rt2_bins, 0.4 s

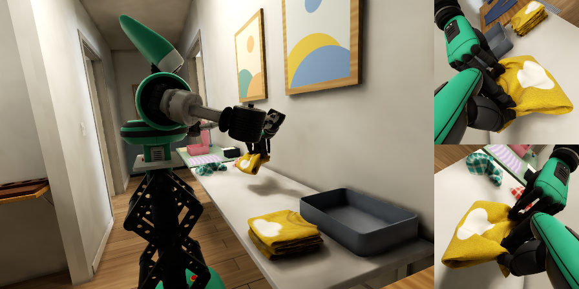R 451 -65 173, 1 9 -100, 2 100 9, 0, tips 14 37 125, 21 52 126, 3 52 125, -13 48 122, -28 50 110. L 449 39 175, 1 -10 -99, -5 99 -10, 0, tips 14 -37 125, 21 -50 126, 4 -50 125, -13 -47 122, -28 -48 110. Base. Camera -28 -964 408, 28 95 -16, 95 -29 -9

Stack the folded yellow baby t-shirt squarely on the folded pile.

0 110 128 145 128 127 122 255 128 128 128 128 128 128 128 128 128 128 128 128 128 128 128 111 128 145 128 128 123 255 128 128 128 128 128 128 128 128 128 128 128 128 128 128 128 128 128 128
